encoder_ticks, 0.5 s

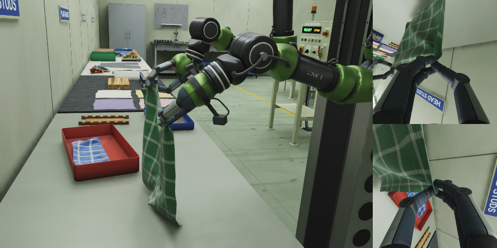R joints -15 -16 129 -1 -92 11, 496 -133 1141, 87 9 -48, 48 -1 88, 0, tips 0 -3 146, 12 6 147, -12 5 147. L joints 3 -17 124 5 -52 -117, 500 145 1122, 47 -61 -63, 71 69 -14, 0, tips 0 1 145, 12 -8 147, -12 -2 146. Torso joints 840. Base. Camera 618 836 1316, -22 -93 -29, -97 22 4
1881,1865,3518,2035,1006,2168,0,0,-3,146,12,6,147,-12,5,147,2079,1854,3456,2102,1454,717,0,0,1,145,12,-8,147,-12,-2,146,840,0,0,2048

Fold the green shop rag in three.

1881,1866,3517,2035,1006,2168,0,0,20,131,12,-13,137,-12,-13,137,2080,1854,3456,2104,1455,714,0,0,-19,132,12,11,138,-12,12,138,840,0,0,2048
